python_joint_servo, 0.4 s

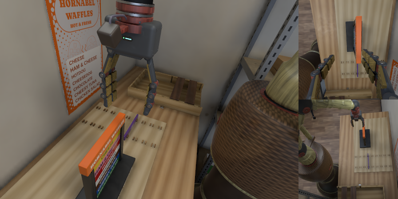R joints -48 13 24 96 0 46 121, 397 417 350, 0 0 -100, 96 29 0, 80. Torso joints 414. Camera 210 656 574, 40 -72 -57, -82 -56 13
arm.servo_j([-0.846, 0.233, 0.425, 1.677, 0.005, 0.801, 2.118])
arm.gripper.move(0.080)
torso.move(0.414)

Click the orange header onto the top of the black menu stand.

finish()
